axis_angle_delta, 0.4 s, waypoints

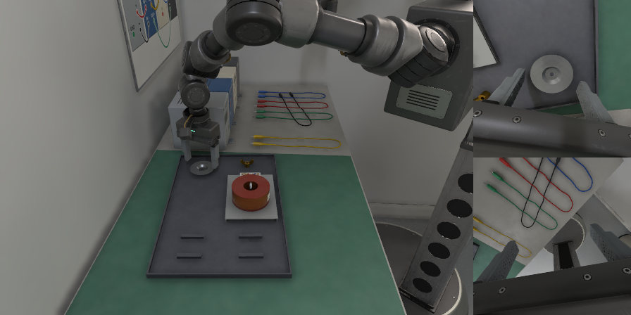R 457 -4 274, 0 0 -100, 0 -100 0, 110. L 467 556 43, 0 0 -100, 96 29 0, 80. Base. Camera -141 1035 565, 58 -59 -56, -73 -69 -3

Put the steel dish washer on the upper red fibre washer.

right position: 0.0 0.0 0.0
left position: 0.0 0.0 -2.0; rotation: 0.57 -0.81 0.14 0.1
base: 0.0 0.0 0.0
